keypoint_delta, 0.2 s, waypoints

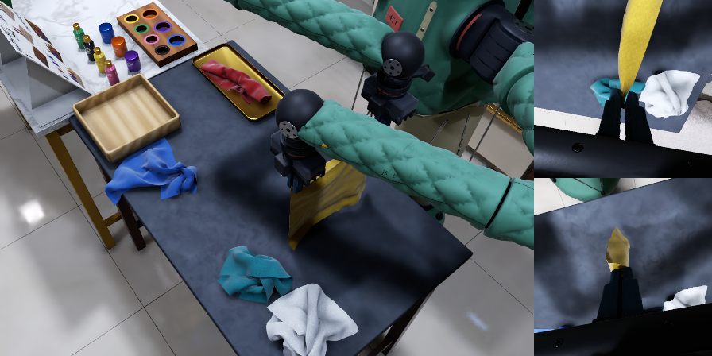R 255 829 733, 0 100 -1, 61 -1 -79, 2. L 59 829 580, 0 100 0, 61 0 -79, 7. Base. Camera 1104, 0 81 58, 100 0 0

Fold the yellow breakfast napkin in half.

R499484501498501504503501497 L499484502497501503503501495 B500500500
